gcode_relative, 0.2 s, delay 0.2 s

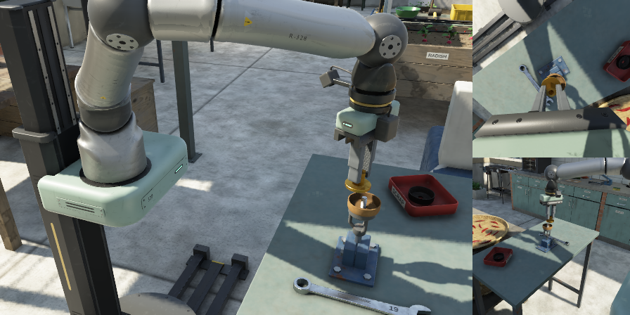R 591 -47 200, 0 0 -100, 45 89 0, 19. Camera 625 -705 576, -32 82 -48, 93 36 -2

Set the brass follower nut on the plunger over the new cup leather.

G91 G1 X1.2 Y0.0 Z-6.9 A0.0 B-0.2 C0.7 S0.0
